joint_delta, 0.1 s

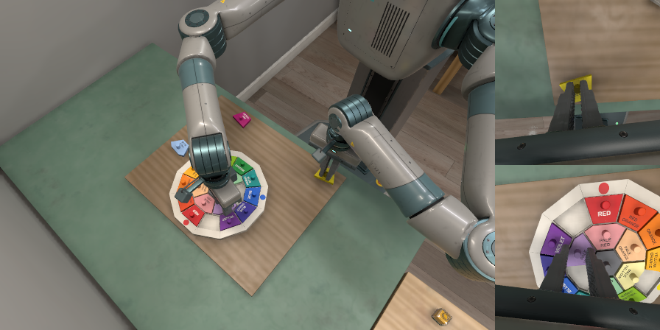R joints 83 3 -88 67 -98 89 67, 676 63 43, 0 0 -100, -4 -100 0, 29. L joints 72 41 -84 140 77 -96 113, 391 161 36, 0 0 -100, 27 -96 0, 11. Torso joints 655. Base. Camera 796 368 808, -28 -41 -87, -80 61 -3

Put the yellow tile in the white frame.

R518516510512513516495500 L540481525491559486467490 B500500500
